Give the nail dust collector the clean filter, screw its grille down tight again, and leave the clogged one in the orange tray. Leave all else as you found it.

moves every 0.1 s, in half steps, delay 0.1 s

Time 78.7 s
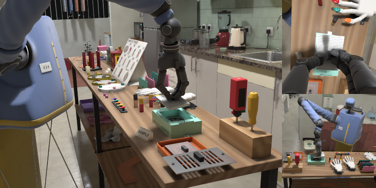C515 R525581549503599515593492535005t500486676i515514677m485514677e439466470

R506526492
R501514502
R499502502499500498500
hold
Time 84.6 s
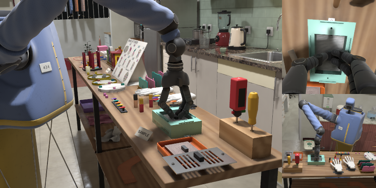C515 R527598545499600501595500531010t500484673i515517676m485517675e450471478

R501440468t500496501i500503501m500503501
R504444443500502500500e465478481
R507460419500504500500t500502499e463486473
R509480403e465498467
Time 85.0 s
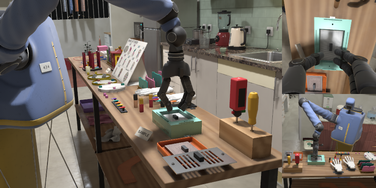C515 R528586536500600502595500530027t500474677i515524678m485524678e442465473

R510490395498502501500e468508464
R510496393498504501500e471512465
R508498395e474512468
R509496397498502499500e477510471
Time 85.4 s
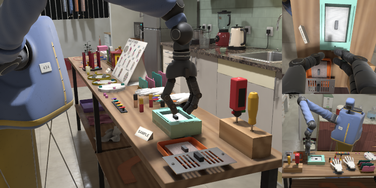C515 R530585513499600502596500528027t500475677i515524678m485524678e435466466

R509496397498502499500e479512473
R508496395498504499500e482512476
R508498393e485514479
R510498395498502499500e489512484
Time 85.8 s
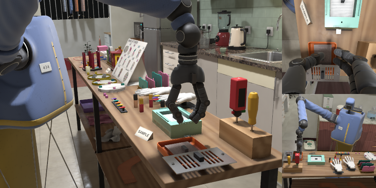C515 R533585490500600501596500526027t500475677i515524678m485524678e429468460

R510498395498504501500e494516485
R508502400e498518488
R509512410498502499500e503534480
R507520427498502499500e505550474
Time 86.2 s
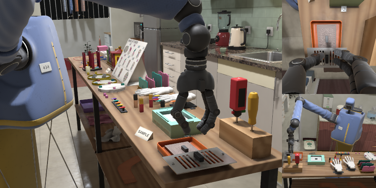C515 R535586467499600501597500524027t500475677i515524678m485524678e428472457

R504522449
R502516470
hold
R499496502
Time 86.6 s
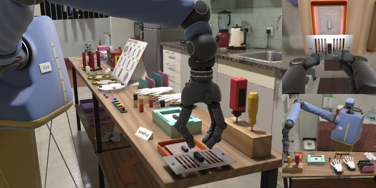C515 R536591457500600501597500524027t500475677i515524678m485524678e428477454

hold
hold
hold
R498512513
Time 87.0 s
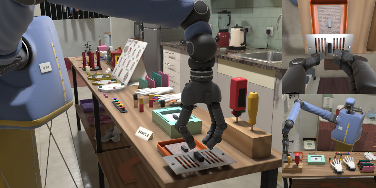C515 R536590457500600500597500524027t500475677i515524678m485524678e428477454

R496524522499500498500
R496530520
R495526512
R498526507
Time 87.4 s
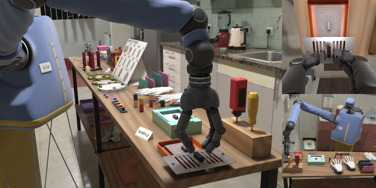C515 R535596460500600500597500524027t500475677i515524678m485524678e428479453

R499524504
R499514502
hold
hold
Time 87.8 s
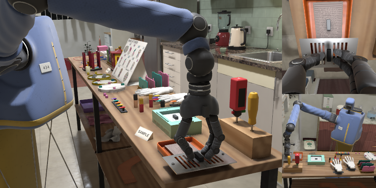C515 R535600460500600500597499524027t500475677i515524678m485524678e429482452

R499496502t500504500i500495500m500496500
Rt500505500i500494500m500495500
Rt500505500i500494500m500495500
Rt500505500i500494500m500495500
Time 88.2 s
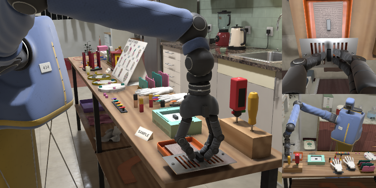C515 R535600460501600500597499524017t500479677i515519678m485520678e429482452

Rt500505500i500494500m500495500
Rt500505500i500494500m500495500
Rt500499500i500494500m500500499
Rt500504498i500497498m500497498
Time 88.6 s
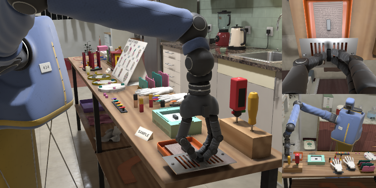C515 R535600460501600500597499524011t500482677i515514679m485517679e429482452

Rt500510496i500494497m500493497
Rt500516493i500491495m500489496
Ri500489496
hold
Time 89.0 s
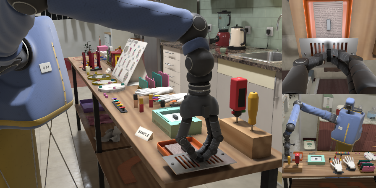C515 R535601460501600500597499524009t500483676i515514678m485516677e429482452

hold
Ri500489495
hold
R498496501
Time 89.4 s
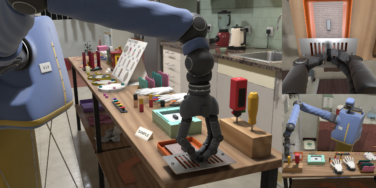C515 R535600460501600500597499524009t500484676i515514678m485516677e429482451

hold
hold
hold
R497478503e504490507
R497460503
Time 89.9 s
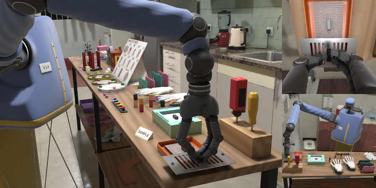C515 R535599460500600500597499524009t500484676i515514678m485516677e429481452

R497448505
R498448509500498500500
R497450526498488501500
R494454543498478501500
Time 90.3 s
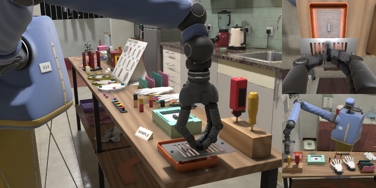C515 R535590461501600500597499525009t500484676i515514678m485516677e427477453

R493460561500470500500e506472521
R493468569501464502500e509472524
R493480573501462502500e513480521
R493492573500464500500e513488517
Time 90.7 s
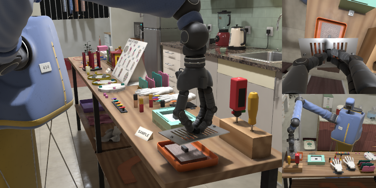C515 R534583476500600500586500550009t500484676i515514678m485516677e427469458

R492498571500464500500e513490517
R493496573501462502500e516492518
R493496573502462501500e516492518
R493496573502462499500e516490520
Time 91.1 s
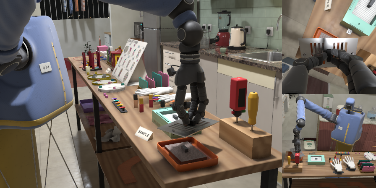C515 R533583489500600500572500570009t500484676i515514678m485516677e429467461

R493496573500464500500e517490522
R493496573500464500500e519490523
R492496571500462500500e522500517
R492496571501462502500e523518506
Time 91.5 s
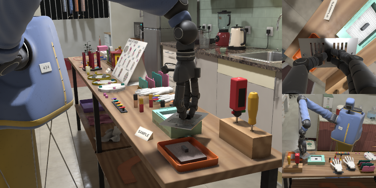C515 R531583504500600500550500587009t500484676i515514678m485516677e432463466

R492496571502464501500
R492498571502464501500
R493496573500462500500
R493496575500462500500
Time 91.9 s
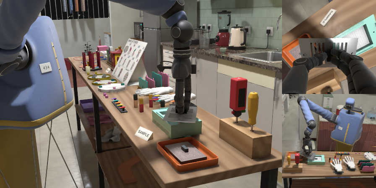C515 R530583521500600500520500598009t500484676i515514678m485516677e438464471

R493496573500462500500
R494498571502464499500e524488532
R493504569502464499500
R493510567500466500500
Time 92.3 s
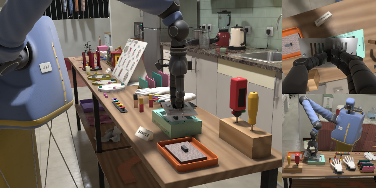C515 R529583535500600500496500600009t500484676i515514678m485516677e441461476

R494518556501472502500
R496520543501480502500
R497522524502488499500
R497518511
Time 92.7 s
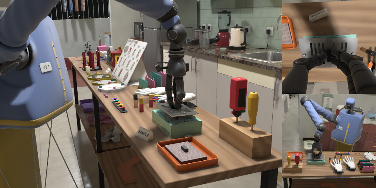C515 R528588545499600500478500597009t500484676i515514678m485516677e447461482

R497510503
R499500502500500500500
R499496502
hold
